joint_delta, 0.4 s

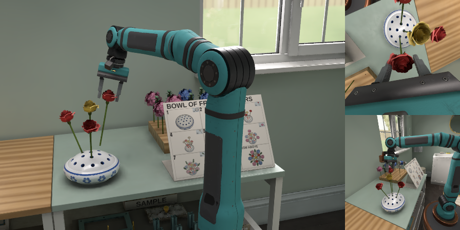R joints -37 -7 97 12 82 30, 493 368 1058, -3 25 -97, -10 96 25, 56. Base. Camera -901 122 1423, 95 0 -30, 0 -100 -1

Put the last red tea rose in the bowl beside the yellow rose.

R497497523505478498497 B500500500
